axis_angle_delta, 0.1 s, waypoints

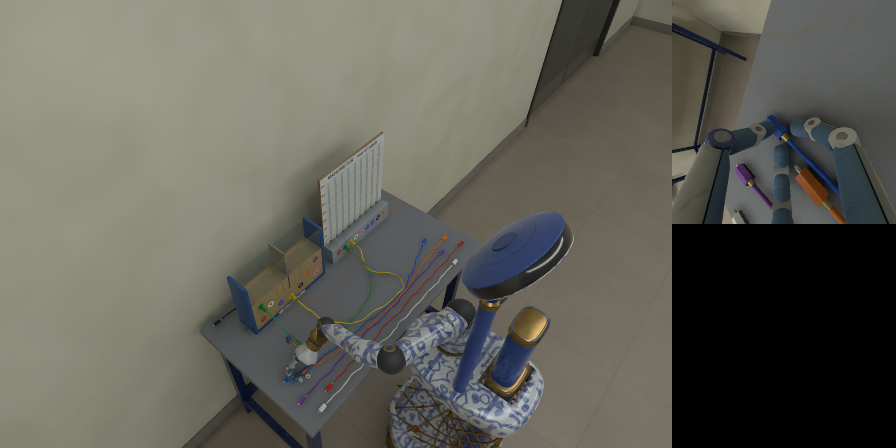R 463 486 16, 14 65 -74, -16 -73 -67, 24, tips 0 -21 147, 18 7 145, -18 7 145. Base. Camera -269 986 1768, 47 -50 -72, -75 -66 -3

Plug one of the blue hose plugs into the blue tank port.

position: 0.0 0.1 -0.3; rotation: -0.15 0.36 -0.92 0.3; gripper: 2.8; thumb: 0.0 0.0 0.0; index: 0.1 0.5 0.2; middle: 0.0 0.5 0.2
base: 0.0 0.0 0.0
